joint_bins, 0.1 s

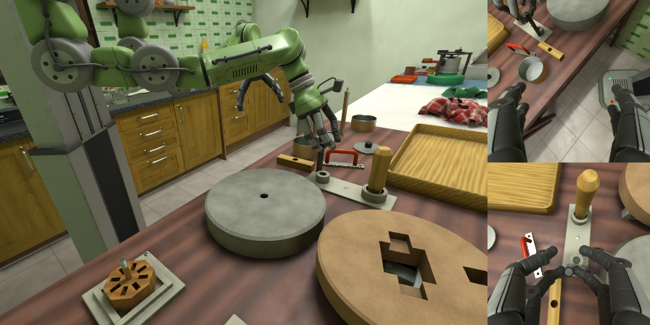R joints -15 -1 74 28 131 95 -73, 644 -139 112, 41 -24 -88, -51 -86 0, 32, tips 18 -24 147, 18 24 147, -18 13 147, -18 -13 147. L joints 11 -13 51 86 150 158 118, 478 136 159, 14 -54 -83, -99 -1 -16, 126, tips 18 74 147, 18 -74 147, -18 -74 147, -18 74 147. Torso joints 804. Base. Camera 463 -733 366, -6 89 -45, 100 4 -5

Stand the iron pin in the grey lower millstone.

128 122 139 130 122 139 125 66 128 128 128 128 128 128 128 128 128 128 128 128 128 128 128 128 128 128 128 255 128 128 128 128 128 128 128 128 128 128 128 128 128 128 128 128
